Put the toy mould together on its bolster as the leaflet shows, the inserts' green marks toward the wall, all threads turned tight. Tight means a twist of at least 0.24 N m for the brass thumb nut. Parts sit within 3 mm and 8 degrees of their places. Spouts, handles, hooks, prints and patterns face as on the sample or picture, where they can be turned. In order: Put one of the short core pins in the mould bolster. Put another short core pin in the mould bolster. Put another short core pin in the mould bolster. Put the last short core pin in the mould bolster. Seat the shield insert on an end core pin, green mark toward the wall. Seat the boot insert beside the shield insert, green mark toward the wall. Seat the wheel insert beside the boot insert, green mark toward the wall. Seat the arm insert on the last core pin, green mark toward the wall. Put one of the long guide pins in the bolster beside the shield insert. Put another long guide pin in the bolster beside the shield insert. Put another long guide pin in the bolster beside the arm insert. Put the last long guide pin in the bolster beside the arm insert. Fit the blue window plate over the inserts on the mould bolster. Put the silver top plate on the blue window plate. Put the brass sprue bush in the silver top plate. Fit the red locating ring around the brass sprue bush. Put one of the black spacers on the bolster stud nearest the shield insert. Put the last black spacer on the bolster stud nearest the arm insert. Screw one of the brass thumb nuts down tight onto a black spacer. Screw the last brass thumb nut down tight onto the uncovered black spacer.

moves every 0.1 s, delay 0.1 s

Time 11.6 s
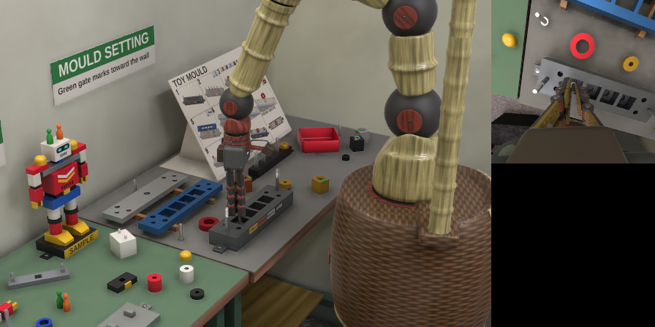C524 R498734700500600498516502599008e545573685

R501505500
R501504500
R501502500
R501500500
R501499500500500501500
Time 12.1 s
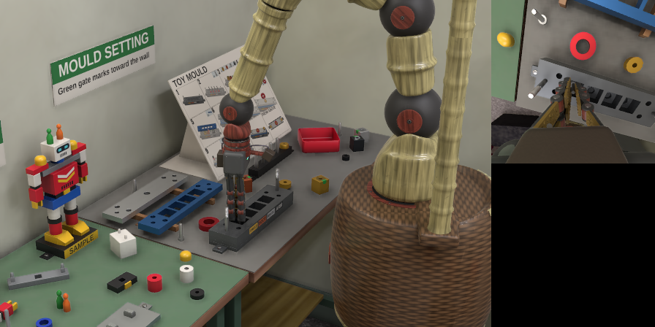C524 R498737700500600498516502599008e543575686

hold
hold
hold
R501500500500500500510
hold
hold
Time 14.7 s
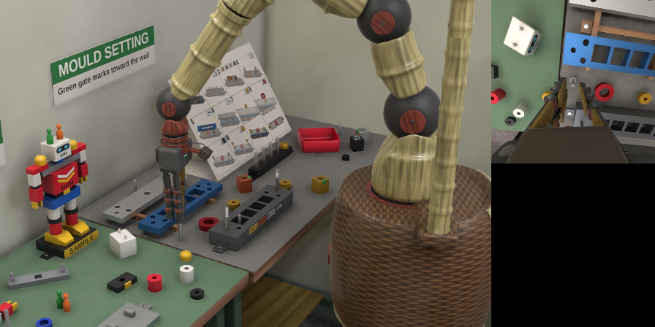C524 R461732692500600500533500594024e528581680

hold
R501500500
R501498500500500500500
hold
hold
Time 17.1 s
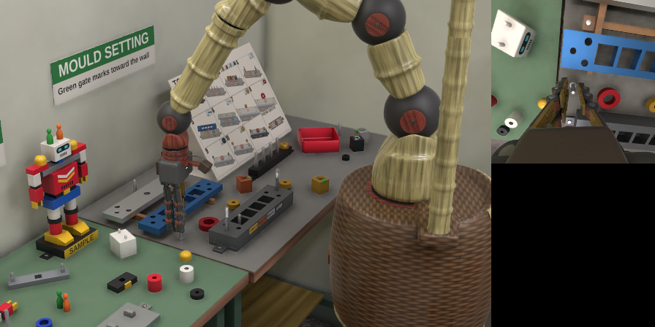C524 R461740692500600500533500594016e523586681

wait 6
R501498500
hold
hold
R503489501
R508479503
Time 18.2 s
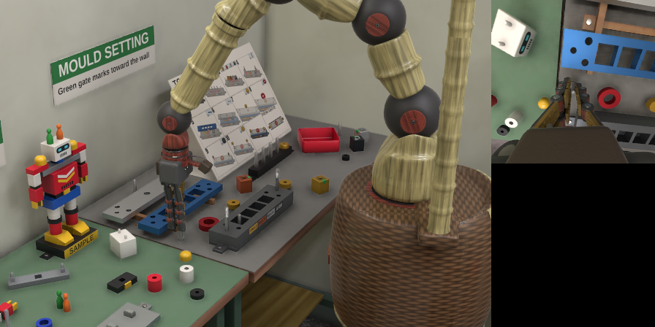C524 R461740692500600500533500594008e523586681

R520470509
R535468515
R545469519
R550472521
R553477522
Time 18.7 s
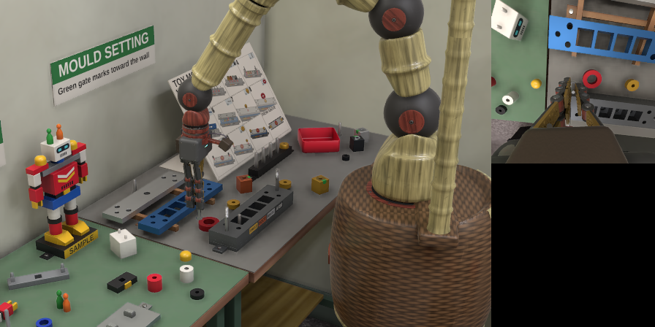C524 R478725699499600500533500594008e541572682

R553481522
R551489521
R546498519
R535511515
R523520510
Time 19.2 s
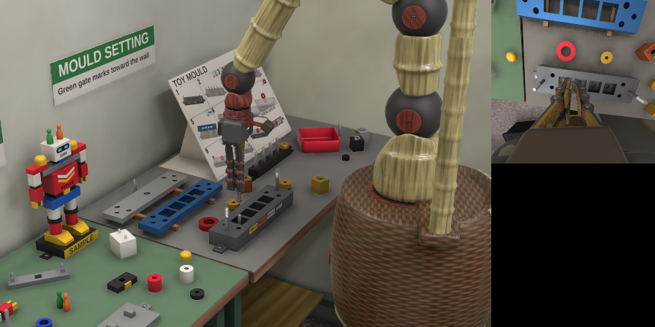C524 R500720708499600500533500594008e555565685

R511521505
R505516502
R503508500
hold
hold
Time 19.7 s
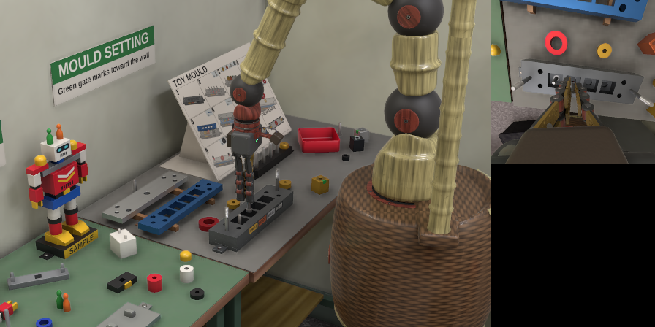C524 R504729710500600500533500594008e552569688

hold
hold
R499499500
R499499499
hold
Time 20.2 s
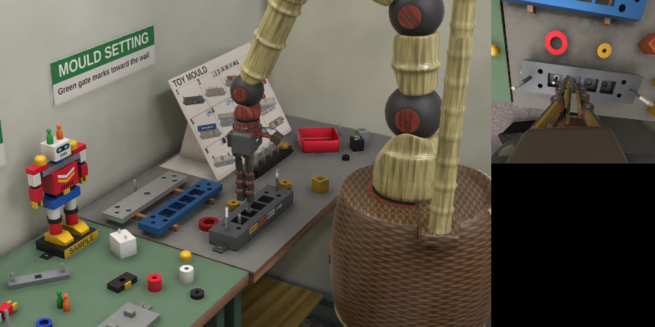C524 R504729710500600500533500594008e552569688

hold
hold
R501501500
R501504500501499500500
R501509500
R501511500
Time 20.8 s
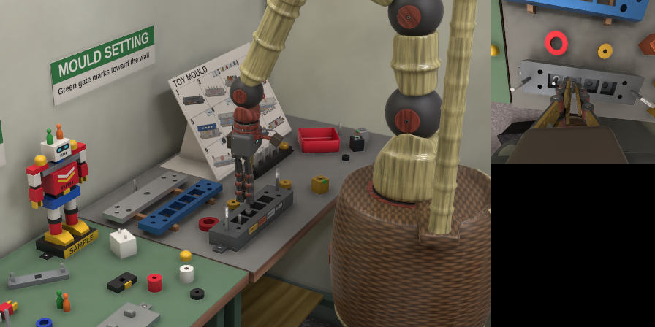C524 R503731710500600501532499595008e550570688

R501511500
R501509500
R502507499
R502505499
R501505500
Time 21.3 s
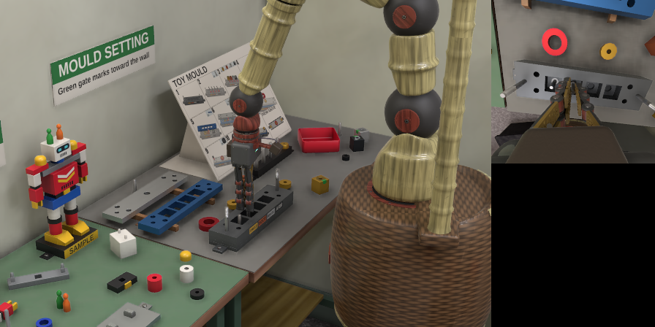C524 R503736710500600501532499595008e547573690

R501505500
R501503500
hold
hold
R501499500500500500510
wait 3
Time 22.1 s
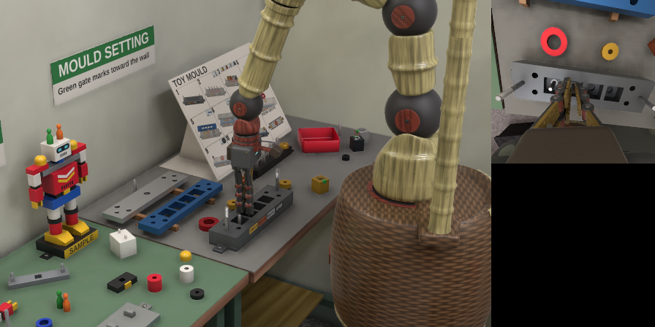C524 R503737710500600501532499595008e546574690

hold
hold
R501494500
R501486500
R497479502
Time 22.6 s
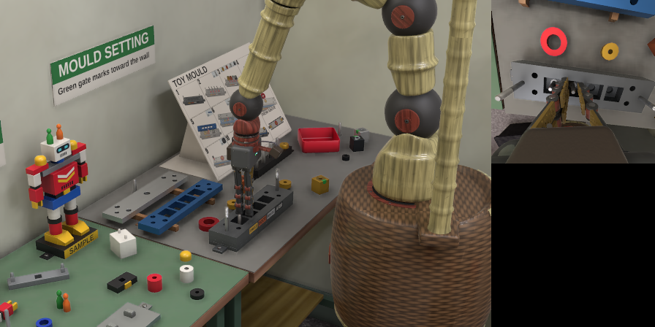C524 R503737710500600501532499595019e546574690

R490476506
R478479513500501500506
R464484521
R453490527
R450495530
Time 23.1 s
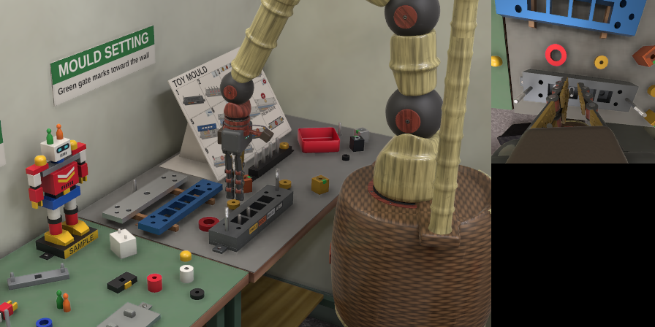C524 R493727716500600501533499594020e545572691

R450498530
R451498529
R452498529500500501500
R451497529
R451498529
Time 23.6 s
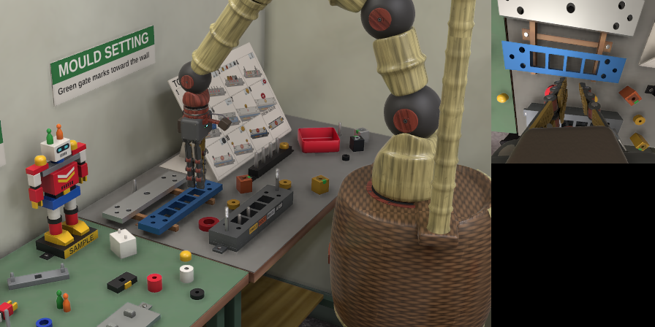C524 R469727729501600501533499594024e534580698

R450498529
R450499529
R450499528
R451500527
R453502527
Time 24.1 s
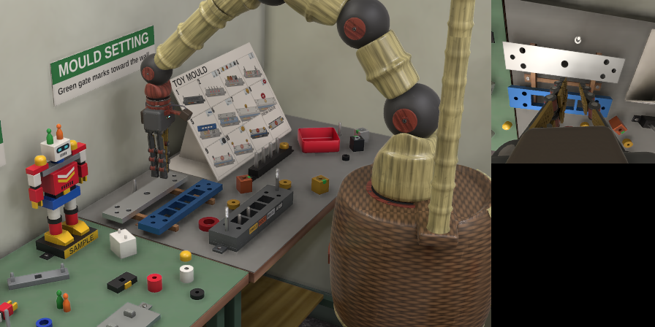C524 R444727744501600500533499594025e520594706

R459507523
R468512518
R479513511500500502500
R490512506
R498507501
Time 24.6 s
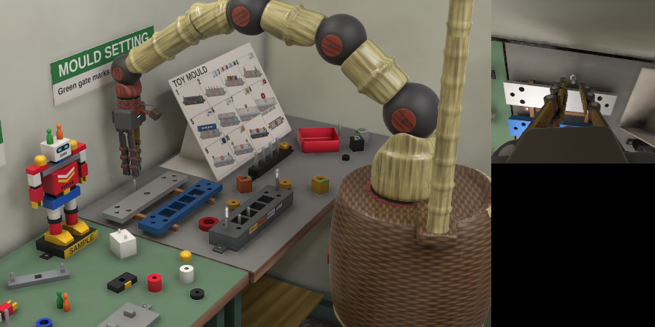C524 R425731755501600500533500594025e509613712

R501503499
hold
hold
hold
hold
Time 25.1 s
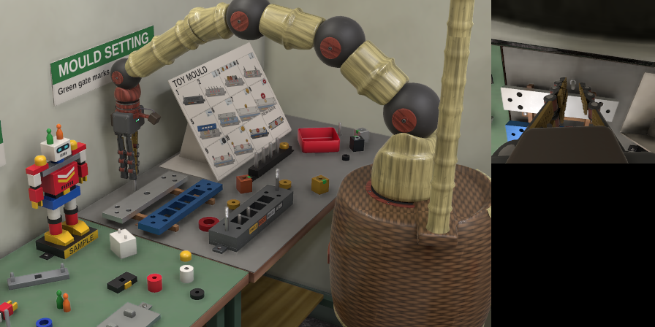C524 R423734755499600500533500594025e508615713

R502498498
hold
hold
hold
R501501498
R502504498
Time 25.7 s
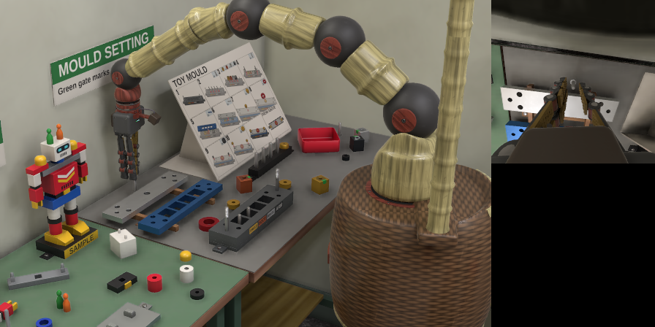C524 R424734755499600500533500594025e508615713

R502508498500500499500
R502508499
R501508499
R501506499501500501483
R501503499
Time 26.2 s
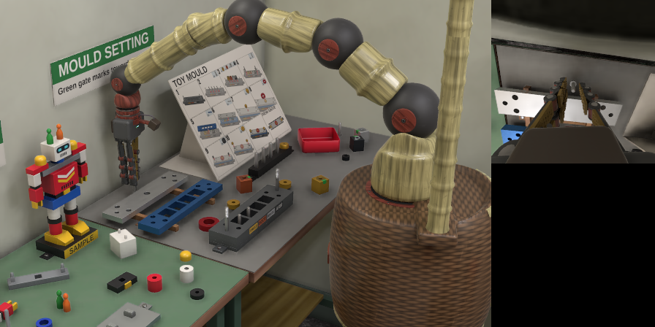C524 R424739755500600500533500594024e507617713

R501500498
R500498499500500500500
hold
hold
hold
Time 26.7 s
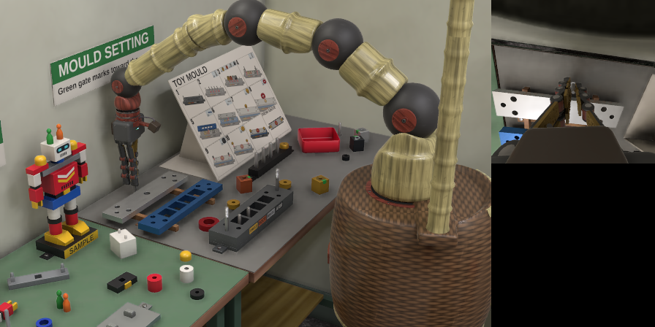C524 R424740755500600501533499594009e507618713

hold
R502489498
R505479497
R513467494
R525463489
R537465484
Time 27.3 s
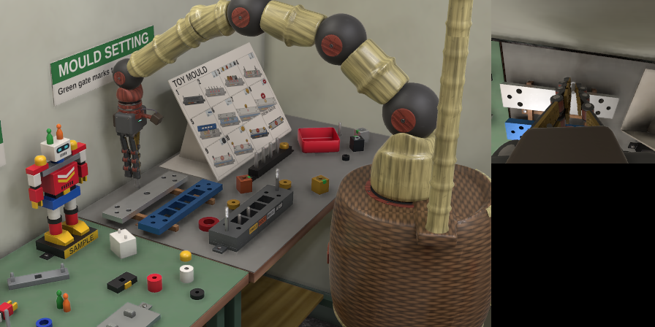C524 R427732754500600501533499594008e509612712

R546472480
R551482477
R553487477
R554493476
R554495476
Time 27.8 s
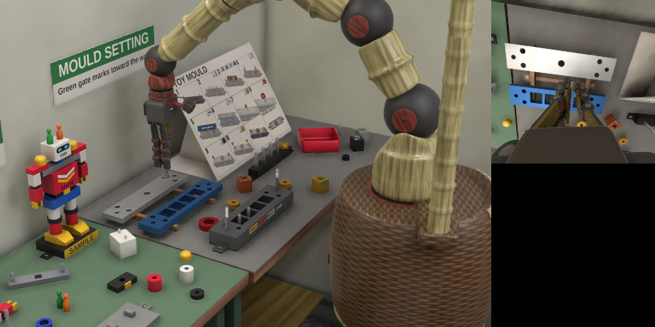C524 R450721744499600501533499594008e524590705

R554497476
R555498476
R555498476
R555499476
R554498477
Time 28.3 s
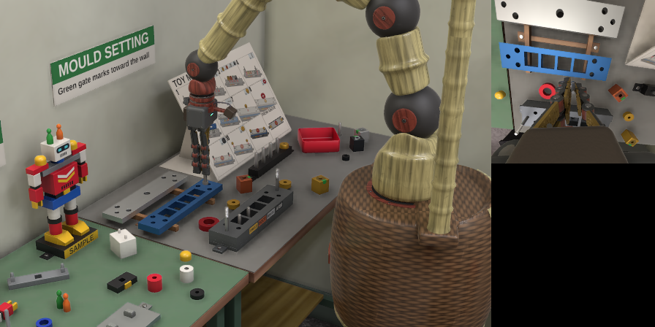C524 R477721733499600501533499594008e540576699

R554500477
R552502478
R549506479
R540510482
R530513487
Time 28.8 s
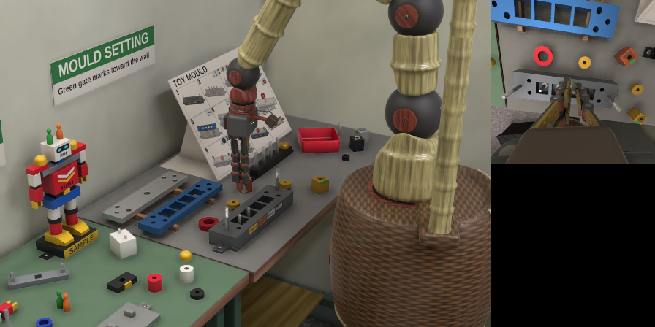C524 R503723722499600501533499594008e554568692

R518513492
R509511497
R503506499
hold
hold
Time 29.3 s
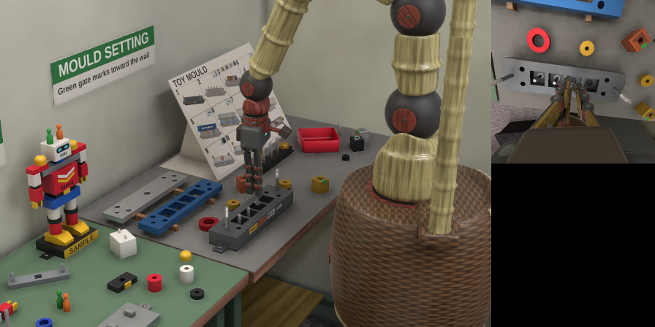C524 R509729720500600501533500594008e555569693

hold
hold
hold
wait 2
R501501500
R501505500499499500500
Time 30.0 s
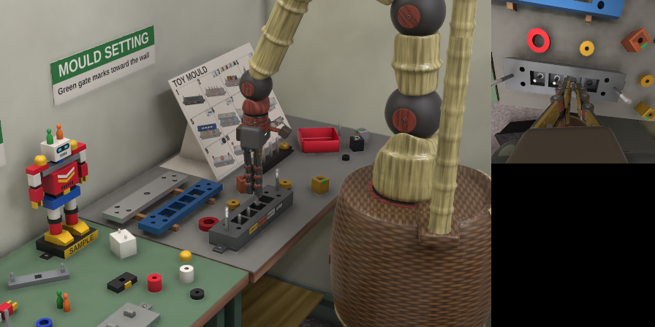C524 R509729720500600501533499594008e555569692

R501509500
R501511500
R502510500
R502509499
R501506500
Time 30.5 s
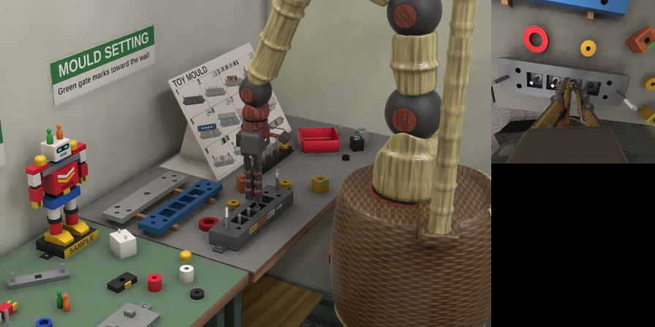C524 R509734720500600500532500595008e551572695

R501505499
R501505500
R501505499
R501503499
hold
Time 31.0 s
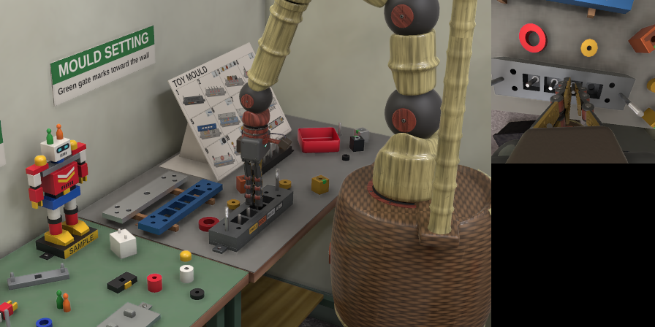C524 R509737720500600500532500595008e549574696

hold
R501499500500500500510
hold
hold
hold
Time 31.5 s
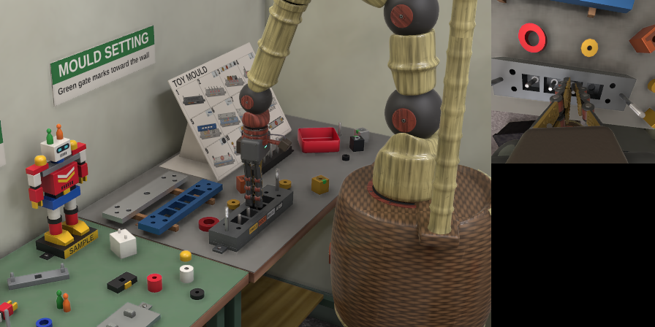C524 R509738720500600500532500595015e549574696

hold
hold
R501497499
R501490499
R501480500
R503468505
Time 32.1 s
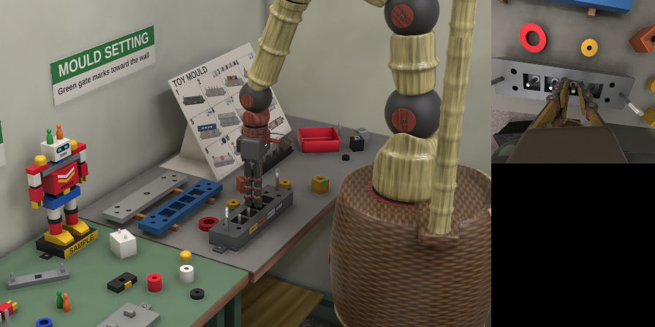C524 R509735720500600500532500595019e550574696

R507460511500500500506
R513459524
R518464536500499500500
R522473547500498500500
R525481552
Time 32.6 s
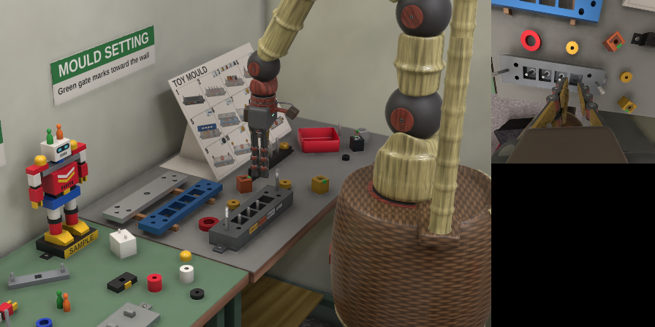C524 R516717733499600500531501595022e565563694

R526489554500498499500
R527494554
R527498554501498499500
R527500555
R527502554501498499500
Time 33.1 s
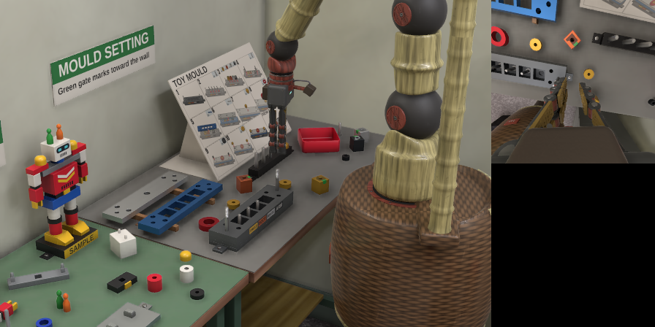C524 R527714758499600499528501596025e569564703

R527503554
R527503554501498500500
R527503554502498500500
R527504554
R527505553501498499500
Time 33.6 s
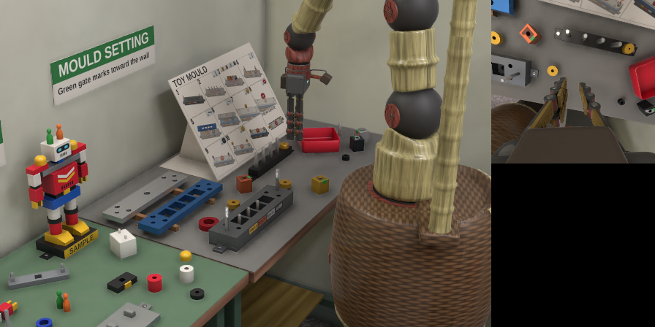C524 R540716785499600499525501597025e572570719

R527504554501498499500
R527504555501498500500
R527504554501498500500
R527504554
R527503553502498499500
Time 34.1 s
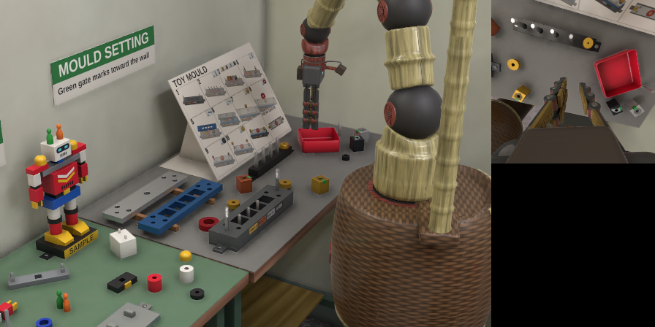C524 R554718816500600499522501598025e577582739

R527503553502498500500
R527504553501498500500
R527504553501498500500
R526505553
R525507552502498500500
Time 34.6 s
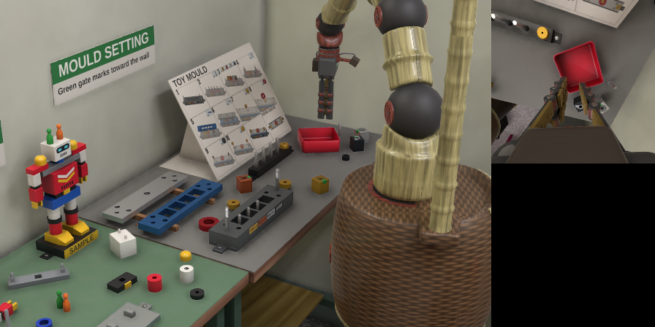C524 R565721840500600499519501598025e581593752

R525511550
R523516546501498500500
R519520536
R513523525
R507519513
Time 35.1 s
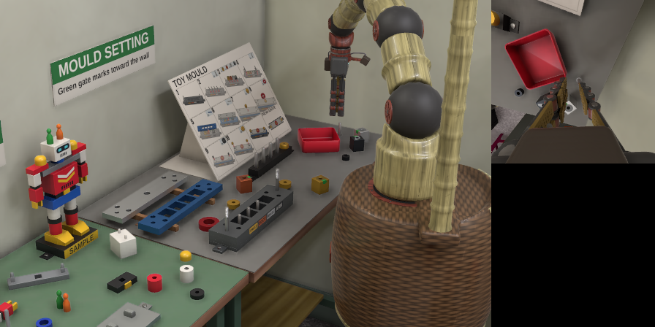C524 R576730864500600499516501599025e587617769

R503513504
R501505499
R500502498
hold
hold
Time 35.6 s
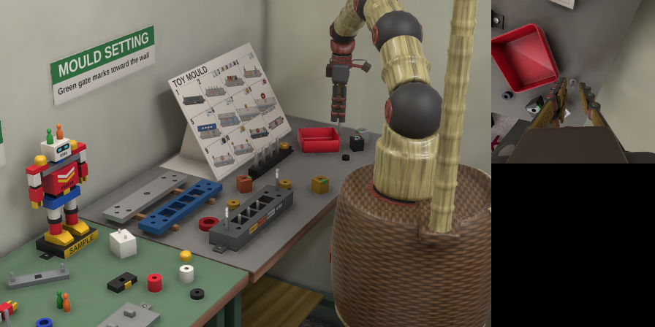C524 R577734866500600500516500599025e587620770

hold
hold
R501497498
R501497497
R501497497
hold
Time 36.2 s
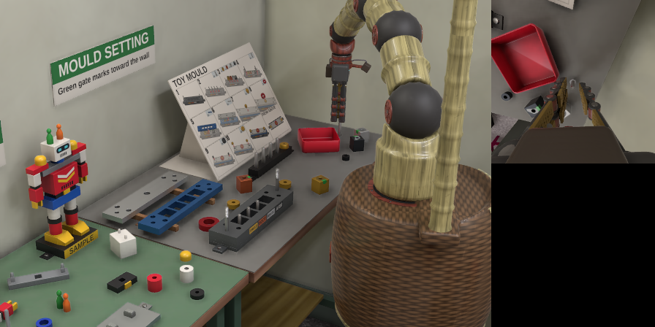C524 R577734866500600500516500599025e587620770

hold
hold
R501501498
R501504498
R501508498
R501508499
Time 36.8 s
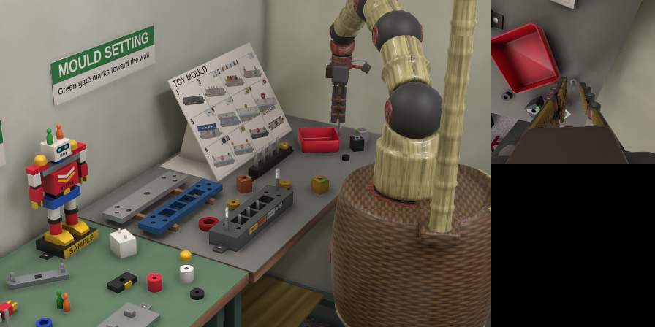C524 R577735865500600500516500599025e587621770

R500508498
R500506498501500500483
R501503498
R501500499
hold
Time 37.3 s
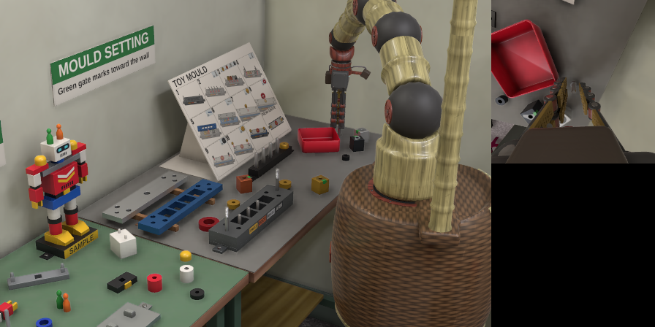C524 R577739865500600501516499599025e587623770

hold
hold
hold
R501489497
R500478496
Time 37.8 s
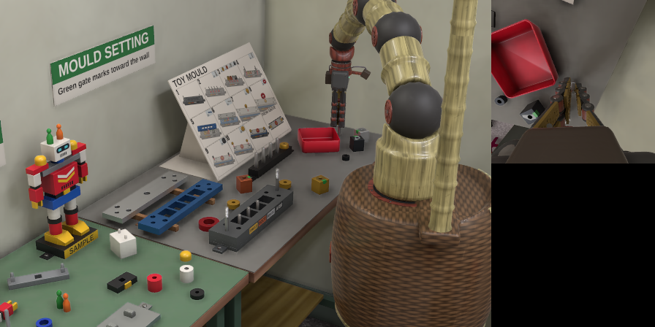C524 R577739865500600501516499599009e587623771

R497462490500499500500
R493453481
R487452470500499500500
R482457460500499500500
R479467452499498500500
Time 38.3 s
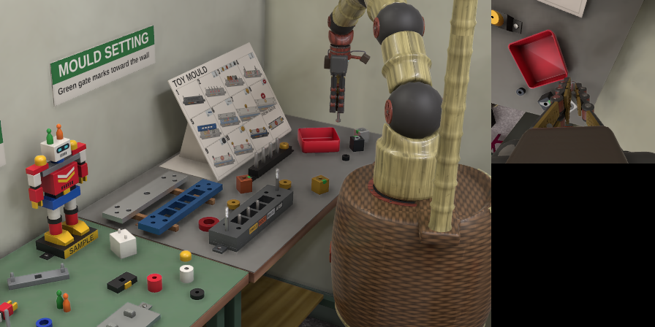C524 R574723859500600501515499599009e586607763

R478473450499498500500
R477480447499498500500
R476483446499498500500
R476486444499498500500
R476489444499498500500
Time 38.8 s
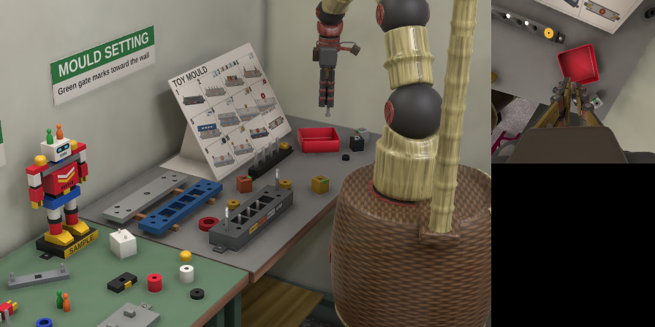C524 R563711834500600502512498599009e581585745

R476492444499498500500
R475493444499498500500
R475494444499498501500
R475495443499498501500
R476495444499498500500
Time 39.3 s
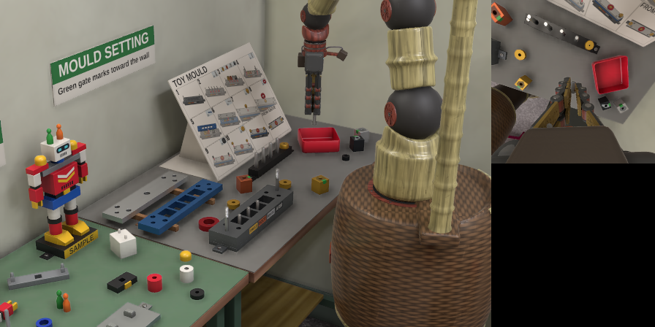C524 R550707807500600502509498600009e577573727

R475496444499497500500
R475496444
R475496444499498501500
R476495444499498501500
R475495444499498500500
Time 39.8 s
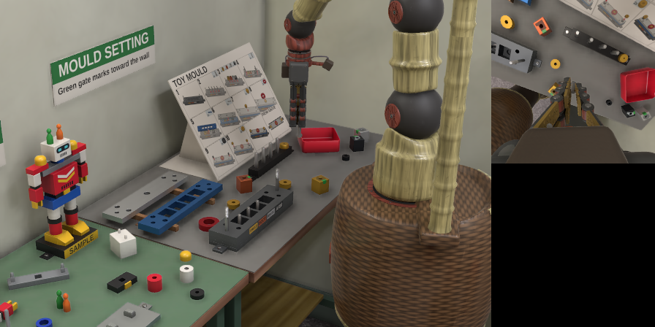C524 R538706779500600502505498600009e574565710

R475495444499498500500
R475496444499498500500
R475498444499498501500
R475501444499498501500
R476508446499498501500
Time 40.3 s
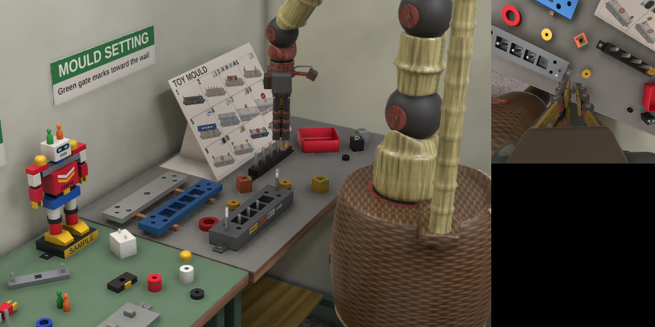C524 R525705751500600502502498600009e573560695

R478517450499498501500
R483529461
R488537475499499501500
R495540488e471518518
R499536496e474518519
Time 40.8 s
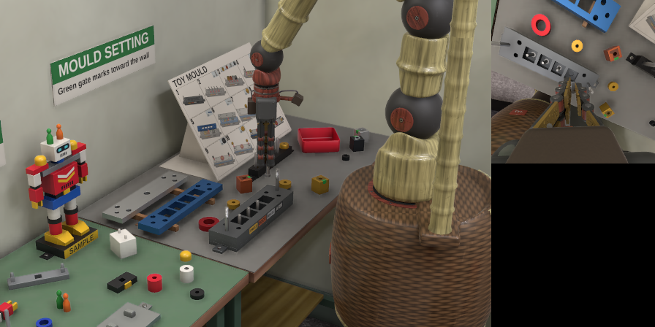C524 R515715729500600502499498600009e566563691

R501526500e481515515
R501517500e488512510
R501507500e493506506
hold
hold
